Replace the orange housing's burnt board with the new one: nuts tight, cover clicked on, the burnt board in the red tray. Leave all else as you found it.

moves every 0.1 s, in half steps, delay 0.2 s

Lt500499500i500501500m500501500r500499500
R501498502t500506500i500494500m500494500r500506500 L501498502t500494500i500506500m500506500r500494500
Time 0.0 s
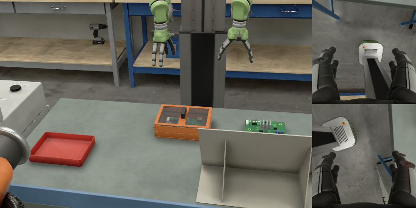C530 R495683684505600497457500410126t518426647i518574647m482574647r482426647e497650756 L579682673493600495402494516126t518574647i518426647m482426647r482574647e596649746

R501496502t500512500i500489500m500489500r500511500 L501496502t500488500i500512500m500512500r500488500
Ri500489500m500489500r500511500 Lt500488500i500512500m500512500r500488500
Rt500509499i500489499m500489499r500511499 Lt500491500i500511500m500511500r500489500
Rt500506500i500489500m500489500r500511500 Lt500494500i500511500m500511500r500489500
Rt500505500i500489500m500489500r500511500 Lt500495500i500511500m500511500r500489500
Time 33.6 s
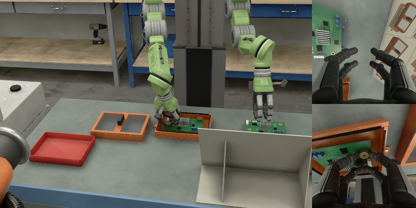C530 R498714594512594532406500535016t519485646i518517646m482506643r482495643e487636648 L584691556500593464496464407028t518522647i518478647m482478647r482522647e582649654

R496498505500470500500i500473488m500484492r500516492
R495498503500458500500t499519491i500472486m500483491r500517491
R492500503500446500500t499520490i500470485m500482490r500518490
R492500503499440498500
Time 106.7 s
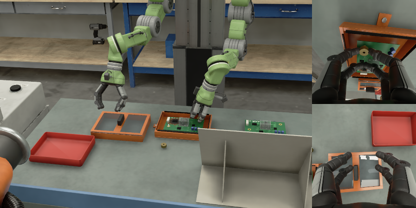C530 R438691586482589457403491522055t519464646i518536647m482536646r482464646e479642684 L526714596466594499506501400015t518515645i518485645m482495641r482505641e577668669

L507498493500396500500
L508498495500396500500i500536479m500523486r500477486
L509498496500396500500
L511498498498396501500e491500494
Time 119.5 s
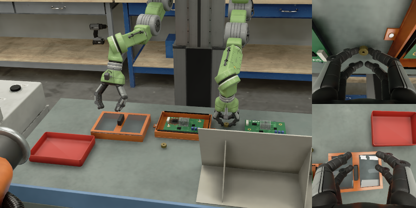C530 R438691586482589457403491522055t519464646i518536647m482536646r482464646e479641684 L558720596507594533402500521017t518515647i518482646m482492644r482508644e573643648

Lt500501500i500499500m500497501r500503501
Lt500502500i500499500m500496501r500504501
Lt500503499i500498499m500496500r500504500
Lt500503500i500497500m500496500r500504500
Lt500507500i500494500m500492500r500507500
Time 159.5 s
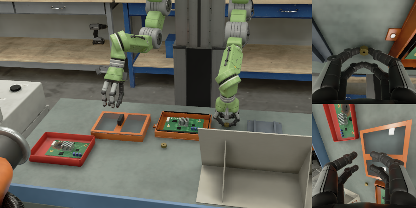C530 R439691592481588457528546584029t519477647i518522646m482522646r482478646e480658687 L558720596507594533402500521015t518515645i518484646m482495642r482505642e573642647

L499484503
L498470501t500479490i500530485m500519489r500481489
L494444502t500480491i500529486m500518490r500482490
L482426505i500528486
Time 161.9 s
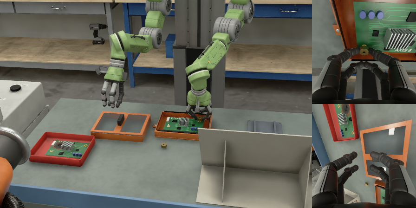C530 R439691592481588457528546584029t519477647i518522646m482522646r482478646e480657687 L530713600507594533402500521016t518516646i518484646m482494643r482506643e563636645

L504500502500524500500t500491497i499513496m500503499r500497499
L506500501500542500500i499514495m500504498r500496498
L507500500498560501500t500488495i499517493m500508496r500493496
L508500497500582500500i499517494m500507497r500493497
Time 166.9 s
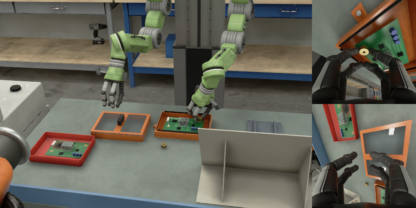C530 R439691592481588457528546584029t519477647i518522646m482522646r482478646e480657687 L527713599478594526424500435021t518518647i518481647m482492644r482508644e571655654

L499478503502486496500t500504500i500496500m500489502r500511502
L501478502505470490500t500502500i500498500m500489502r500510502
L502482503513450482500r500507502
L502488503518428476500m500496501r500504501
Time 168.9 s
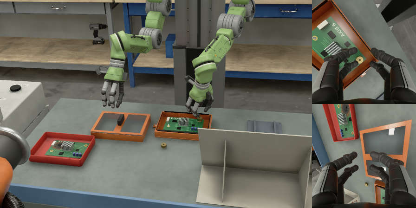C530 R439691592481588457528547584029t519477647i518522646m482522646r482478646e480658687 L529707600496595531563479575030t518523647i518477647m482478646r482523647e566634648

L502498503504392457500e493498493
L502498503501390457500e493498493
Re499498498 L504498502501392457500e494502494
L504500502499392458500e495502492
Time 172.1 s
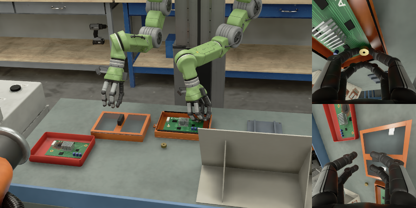C530 R439691592481588457528546584029t519477647i518522646m482522646r482478646e480657687 L532714593521594473579500561016t519516647i518484646m482494643r482506643e571652667

L491500501500606500500r500496499
L492500503498606501500t500489496m500503499r500497499
L491500504498604501500t500490496i500514495
L490500506500606500500t500491497i500513495m500502499r500498499
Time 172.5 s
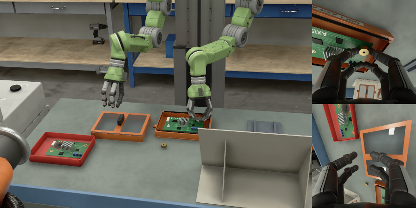C530 R439691592481588457528546584029t519477647i518522646m482522646r482478646e480657687 L529714592496594466599500490016t519515647i518483647m482493643r482506643e579655675

L491500508500606500500i500512496m500501500r500499500
L494500509500606500500t500492497i500511496m500499500
L495500510500606500500i500510496r500501500
L496500512500606500500t500493497i500509497m500498500
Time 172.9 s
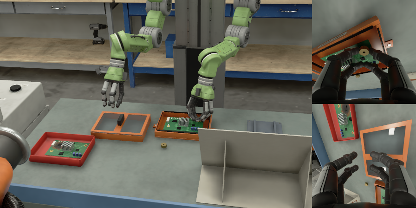C530 R439691592481588457528546584029t519477647i518522646m482522646r482478646e480657687 L526714594472594481557500418016t519516647i518483647m482492643r482507644e580657675

L499500513500604500500i500508497r500502500
L501500513500604500500t500492497i500509497m500501500r500499500
L503500512500606500500t500489496i500514495m500505498r500495498
L505500511500600500500t500485494i500518493m500509496r500491496
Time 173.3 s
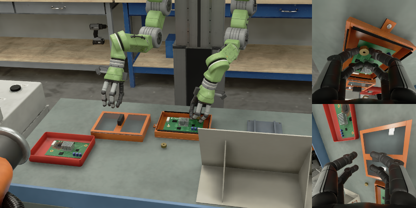C530 R439691592481588457528546584029t519477647i518522646m482522646r482478646e480657687 L526714597466594502493500400017t519516647i518484646m482491643r482508644e577656667

L506500510500588500500
L505500508500572500500t500487495i500516493m500506497r500494497
L506500506500552500500t500488495i500515494m500504498r500496498
L505498504500532500500t500489496i501514495m500503499r500497499
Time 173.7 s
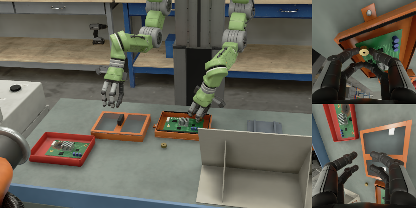C530 R439691592481588457528546584029t519477647i518522646m482522646r482478646e480657687 L527714599474594522434500425016t519516647i518484646m482494643r482506643e573655656

L502498503500514500500
L501500502i501513495m500503499
Lt500490496m500502499r500498499
Li501512495
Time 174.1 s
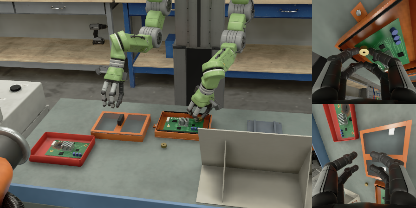C530 R439691592481588457528546584029t519477647i518522646m482522646r482478646e480657687 L527714599478594526424500435016t519516647i518484646m482493643r482506643e571654654

Lt500495499i500506498m500501500r500499500
L501498502t500499500i500500501m500501500r500499500
L501496502t500501500i500499500m500499500r500501500
L502494503t500502500i500499500m500498500r500502500
L502492503i500498500m500497500r500503500
L501486502t500502500i500497500m500497500r500503500
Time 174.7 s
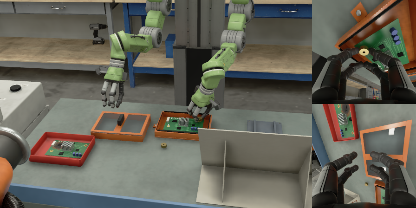C530 R439691592481588457528546584029t519477647i518522646m482522646r482478646e480657687 L527714599478594526424500435020t519518647i518482647m482492643r482507643e571654654

L501480502501496497500t500505499i500495499m500491501r500510501
L501478502504488495500i500497499m500490502r500511502
L501480502508470490500t500503500i500498500m500490503r500510503
L503482501513448482500r500507502
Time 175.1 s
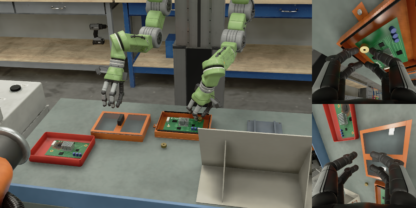C530 R439691592481588457528546584029t519477647i518522646m482522646r482478646e480657687 L527711600478594526425501433027t519521647i518479646m482487644r482513644e571652654

L503488501517426475500m500496501
L501492502520408468500t500499500
L501494502522398464500
L504496502521394463500
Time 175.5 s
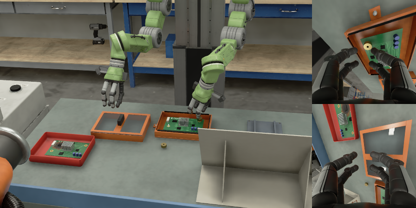C530 R439691592481588457528546584029t519477647i518522646m482522646r482478646e480657687 L527708599481594527471520407030t519523647i518477647m482478646r482522646e571648653

L504498502521392463500
L502500503518390462500
L502498503517392460500
L504498502517392460500
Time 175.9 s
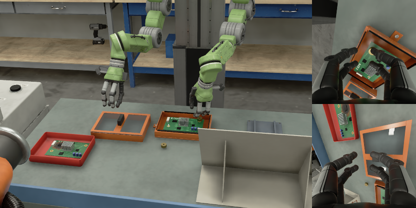C530 R439691592481588457528546584029t519477647i518522646m482522646r482478646e480657687 L528707600485595528541532415029t519522647i518477647m482478646r482522646e569642652

L503498501516390461500
L504500502513390461500
L504500502512392459500e493482493
L502498503512392459500e492492491
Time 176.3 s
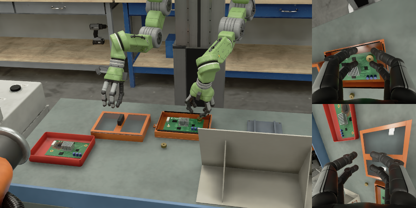C530 R439691592481588457528546584029t519477647i518522646m482522646r482478646e480657687 L528707600489595529596518477029t519522647i518477647m482478646r482522646e568636650

L501498502510392460500e493500493
L503498501507392460500e494500494
L504498502507392460500e494498494
L504498502506390458500e493498493
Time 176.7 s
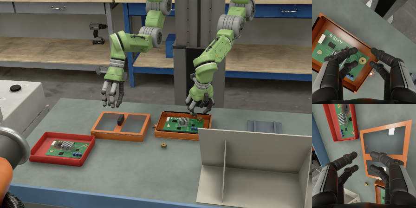C530 R439691592481588457528546584029t519477647i518522646m482522646r482478646e480657687 L529707600494595530584488553029t519522647i518477647m482478646r482522646e567635649

L504500502504390457500e493500493
L504500502504392457500e493498493
L502498503502392458500e493498493
L502498503499392458500e494500494
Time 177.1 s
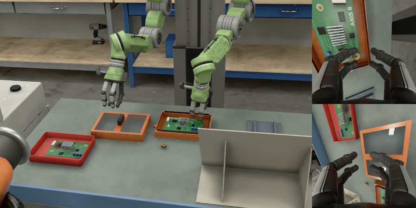C530 R439691592481588457528546584029t519477647i518522646m482522646r482478646e480657687 L530707600500595532504468595029t519522647i518477647m482478646r482522646e565635648

L504500502498392456500e494500494
L504500502498390456500e493498493
L503504501497400459500e493502493
L502508503496416464500
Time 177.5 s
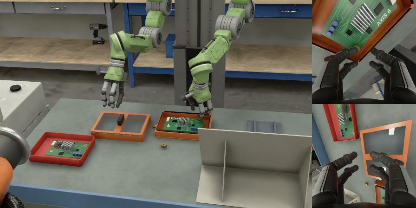C530 R439691592481588457528546584029t519477647i518522646m482522646r482478646e480657687 L530707600504594533435477573029t519522647i518477647m482478646r482522646e564634646

L502512503497436473500
L501516502496460483500
L503520501497478492500
L501518502
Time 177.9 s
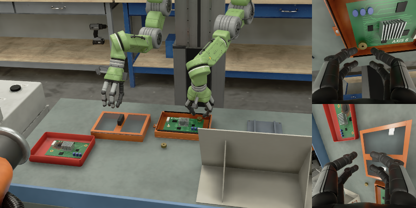C530 R439691592481588457528546584029t519477647i518522646m482522646r482478646e480657687 L530710600507594534403499524029t519522647i518477647m482478646r482522646e563634645

L501514502t500494500i500505500m500504501r500496501
L501510502
L501504502t500494500i500505500m500504500r500495500
Lt500499500i500505500m500506500r500495500
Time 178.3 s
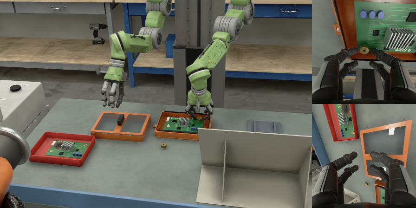C530 R439691592481588457528546584029t519477647i518522646m482522646r482478646e480657687 L530713600507594533402500520024t519520647i518479647m482479647r482521647e563635645

Re499498498 L504500502500506500500t500491497i500511496m500512496r500488496e499508498
Re499496498 L504500502500516500500t500481491i500525488m500525488r500475488e496510498
L504500500500532500500t500475487i500532482m500530483r500469482
L506500498500552500500t500479490i500527486m500518490r500482489
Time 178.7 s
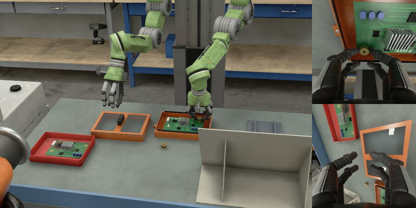C530 R439691592481588457528546584029t519477647i518522646m482522646r482478646e480657687 L531714600508594533403500523017t519517647i518484646m482488645r482512645e563637645

L508498497500572500500t500480491i500526487m500515493r500485492
L509498496500590500500t500481492i500525489m500513494r500486494
L508498495500600500500r500487494
L507500493498604501500t500482492i500524489m500512494
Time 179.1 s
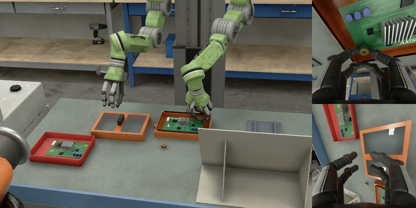C530 R439691592481588457528546584029t519477647i518522646m482522646r482478646e480657687 L532714600521594527421500561015t519515646i518484646m482494642r482505642e560639646

L506500491498604501500t500483493i500522490m500511495r500489494
L503500491500604500500t500485494i500520492m500508496r500491496
L502500492500606500500t499486495i500518493m500507497r500493497
L499500491500606500500t499487495i500517493m500506497r500494497
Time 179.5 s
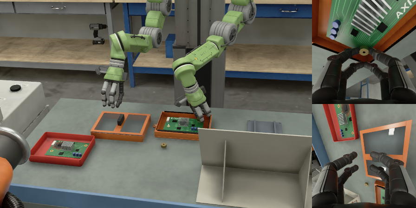C530 R439691592481588457528546584029t519477647i518522646m482522646r482478646e480657687 L534714597534594502495500600015t519515646i518484646m482494642r482505643e561646654

L497500492500604500500t499488496i500516494m500505499r500495498
L496500493500604500500t500489496i500514495m500503499r500497499
L494500494500604500500t500490496i500512495m500502499r500498499
L493500497500604500500t500492497i500510496m500500499r500501500
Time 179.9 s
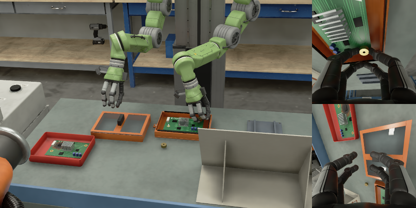C530 R439691592481588457528546584029t519477647i518522646m482522646r482478646e480657687 L533714594528594481558500582016t518516647i518484646m482493643r482506643e569653664

L492500498500606500500t500493498i500509497m500498501r500502501
L492500498498606501500t500494498i500508497m500498501
L491500501498606501500t500492497i500511496m500500501r500499499
L491500504499606498500i500510497r500499500
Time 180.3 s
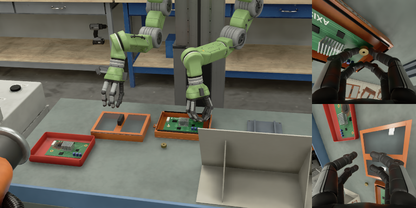C530 R439691592481588457528546584029t519477647i518522646m482522646r482478646e480657687 L530714593506594467598500519017t518516647i518483647m482492643r482508644e577657673

L492502505499606498500t500493497i500509497m500499500r500501500
L493502507500606500500t500494498m500499500
L494500509500606500500i500508497
L495500510500604500500t500493498i500510497m500501500r500499500
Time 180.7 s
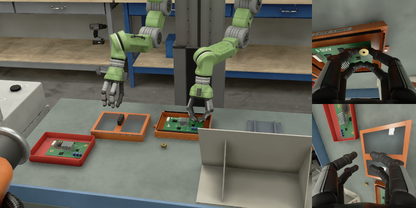C530 R439691592481588457528546584029t519477647i518522646m482522646r482478646e480657687 L528714593481594472584500445017t518516647i518483647m482492644r482508644e580658676

L496500512500606500500t500491497i500512496m500503499r500497499
L499500513500606500500
L500500512500606500500t500491497i500511496
L503500512500606500500t500492497i500509497m500499500r500501500
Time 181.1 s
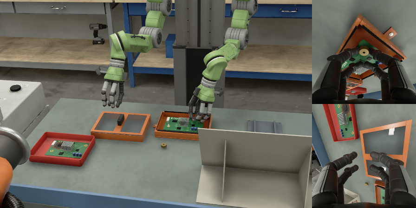C530 R439691592481588457528546584029t519477647i518522646m482522646r482478646e480657687 L526714596467594492522500402017t518516647i518484646m482492644r482507644e578658669

L505500511500598500500t500493498i500508498r500502501
L505500511500588500500t500494498i500507498m500497501r500503501
L505500508502572499500
L506500506502554499500i500506498
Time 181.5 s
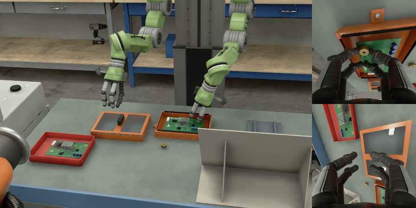C530 R439691592481588457528546584029t519477647i518522646m482522646r482478646e480657687 L526714598470594516450499413017t518516647i518483647m482492644r482508644e574657659

L503500505500532500500
L502500503500514500500i499508498m500501500r500499500
Lt500493497i499509497
Lm500502499r500498499
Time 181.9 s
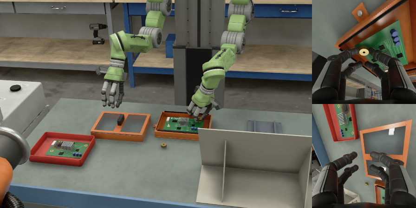C530 R439691592481588457528546584029t519477647i518522646m482522646r482478646e480657687 L527714599478594526424500436017t518516647i518483647m482490645r482510644e571655654

Lt500494498i499507498m500499500r500501500
Lt500497499i500503499m500499500r500501500
Lt500500501i500500501m500499500r500501500
L502496503t500501500i500499500m500499500r500501500
Lt500502500i500498500m500498500r500502500
L501492502t500502499i500498499m500497500r500503500
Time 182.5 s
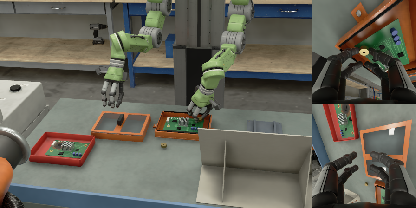C530 R439691592481588457528546584029t519477647i518522646m482522646r482478646e480657687 L527714599478594526424500435019t518518648i518482647m482490644r482509644e571655654

L501486502t500502500i500497500m500496501r500504501
L501480502502494499500t500505500i500495500m500492502r500509502
L501478502502486496500t500503500i500496500m500491502r500509502
L501478502506470491500r500508501
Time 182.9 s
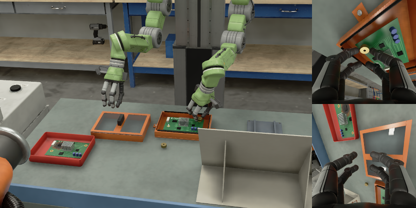C530 R439691592481588457528546584029t519477647i518522646m482522646r482478646e480657687 L527711600478594526426501433027t518522647i518479647m482484645r482515645e571654654

L501482502513450482500i500499500m500495501r500505501
L501488502517428475500
L503492501520408468500
L503496501522396464500
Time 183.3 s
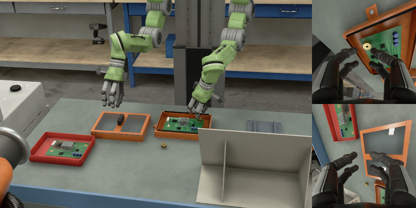C530 R439691592481588457528546584029t519477647i518522646m482522646r482478646e480657687 L527708600481595526461517410030t518523647i518477647m482478647r482522646e571651654

L502496503522392464500
L502498503521392463500
L504500502520392461500
L503498501518392462500
